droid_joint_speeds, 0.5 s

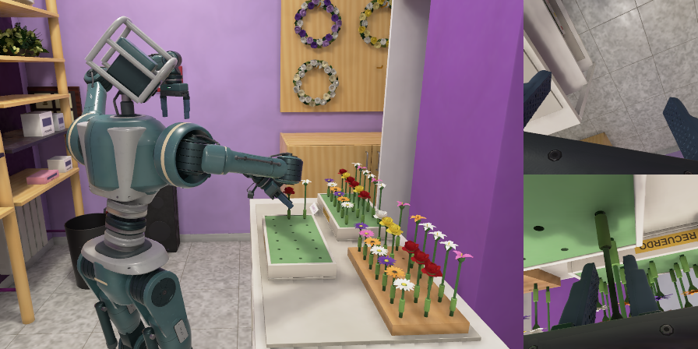R joints 75 34 -94 95 35 -100 117, 547 -257 125, 42 -58 -70, 81 59 0, 25. L joints 139 39 -103 100 130 -102 61, 375 164 464, 0 0 -100, 0 100 0, 110. Torso joints 492. Base. Camera -700 -972 639, 80 54 -26, 56 -83 0

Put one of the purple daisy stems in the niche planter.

[0.02, -0.01, 0.02, 0.05, 0.02, -0.06, 0.01, 0.77, 0.00, 0.00, 0.00, 0.00, 0.00, 0.00, 0.00, 0.00, 0.001, 0.000, 0.000, 0.000]
